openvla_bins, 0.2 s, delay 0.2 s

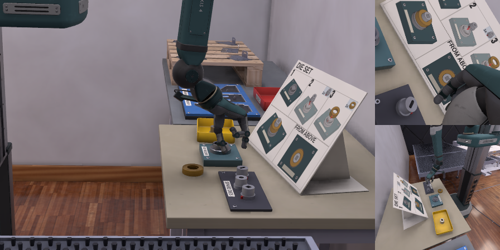R 121 54 1533, 13 98 17, 88 -19 43, 27, tips 15 18 124, 15 75 125, 6 43 74. Camera 600, 4 -96 -29

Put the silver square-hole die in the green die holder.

129 134 105 114 126 129 71 128 128 128 128 128 128 128 128 128
